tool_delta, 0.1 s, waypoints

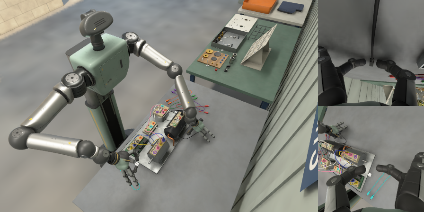R -147 998 476, 61 77 19, -11 32 -94, 22, tips 0 -21 129, 23 101 131, 0 19 130, -23 103 129. L 273 1249 854, 46 86 22, -52 7 85, 22, tips 0 21 129, 23 -101 130, 0 -19 131, -23 -103 129. Base. Camera 1247, -3 75 66, 100 4 0

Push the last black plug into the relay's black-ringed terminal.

R500501500500500500499t500501500i500502498m500500500r500500500 L502500502500500500499t500498501i500498498m500502500r500500500 B500501500
